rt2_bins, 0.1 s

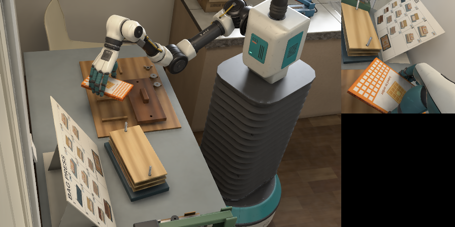R 659 -239 151, 0 1 -100, 89 45 1, 93, tips 15 -6 125, 21 104 125, 4 101 126, -12 103 122, -28 99 105. Base. Camera 1465 851 1251, -55 -51 -67, -75 65 12

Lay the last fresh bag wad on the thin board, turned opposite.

0 138 142 131 128 129 117 47 128 128 128 128 128 128 128 128 128 128 128 128 128 128 128 128 128 128
